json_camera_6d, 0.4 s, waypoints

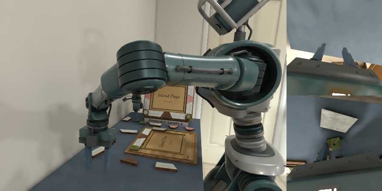R -52 163 1393, -4 98 18, -5 -19 98, 39. L -150 225 662, -4 98 18, 96 8 -25, 54. Base. Camera 430, 4 -98 -18
{"right": {"position": [-0.052, 0.163, 1.393], "rotation": [-0.998, -0.029, -0.055, -0.049, -0.185, 0.981], "gripper": 0.039}, "left": {"position": [-0.150, 0.225, 0.662], "rotation": [0.260, -0.164, 0.952, 0.965, 0.082, -0.250], "gripper": 0.054}, "base": [0.000, 0.000, 0.000]}

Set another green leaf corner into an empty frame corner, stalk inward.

{"right": {"position": [-0.052, 0.148, 1.390], "rotation": [-0.998, -0.028, -0.058, -0.052, -0.185, 0.981], "gripper": 0.030}, "left": {"position": [-0.151, 0.226, 0.661], "rotation": [0.261, -0.163, 0.951, 0.965, 0.083, -0.250], "gripper": 0.054}, "base": [0.000, 0.000, 0.000]}
